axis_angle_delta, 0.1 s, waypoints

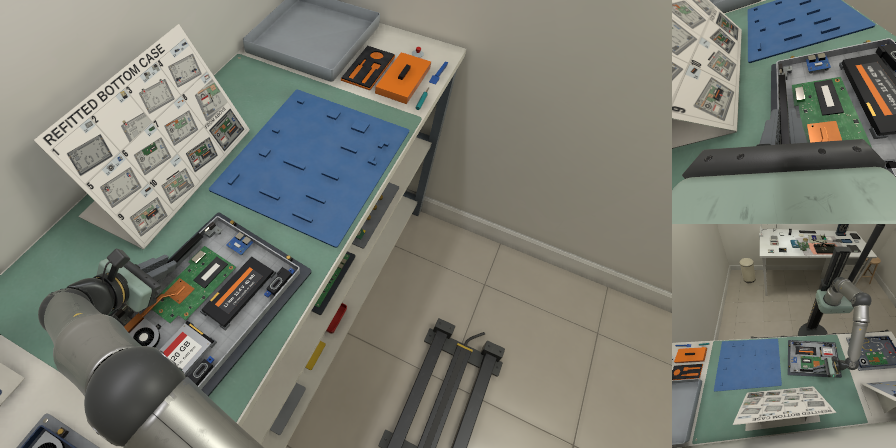R 672 -286 47, -4 -85 -53, -99 11 -11, 12. Base. Camera 137 -13 891, 27 -51 -82, -88 -48 1

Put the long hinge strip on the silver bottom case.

position: 0.0 0.0 -0.7; rotation: -0.62 -0.76 0.19 0.2; gripper: 0.0
base: 0.0 0.0 0.0
